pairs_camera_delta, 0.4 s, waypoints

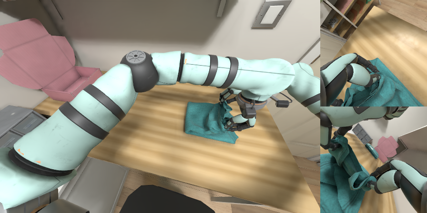R 277 -19 465, -29 55 78, -94 -32 -12, 0, tips 15 37 103, 19 48 106, 3 42 104. L 244 73 389, -43 49 76, -86 -46 -19, 0, tips 15 -38 103, 19 -50 106, 3 -40 102. Base. Camera 442, -5 -65 -76

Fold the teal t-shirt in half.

R: position x=+22 y=+20 z=+15 rotation rx=+0.1 ry=-0.8 rz=+0.8 thumb thumb_x=+3 thumb_y=+30 thumb_z=-18 index index_x=-3 index_y=-26 index_z=-14 middle middle_x=+1 middle_y=-9 middle_z=-5 | L: position x=+21 y=+20 z=+15 rotation rx=+0.8 ry=-1.4 rz=+1.1 thumb thumb_x=+2 thumb_y=-28 thumb_z=-17 index index_x=-3 index_y=+26 index_z=-13 middle middle_x=+1 middle_y=+5 middle_z=-3 | base forward=+0 left=+0 turn_left=+0.0
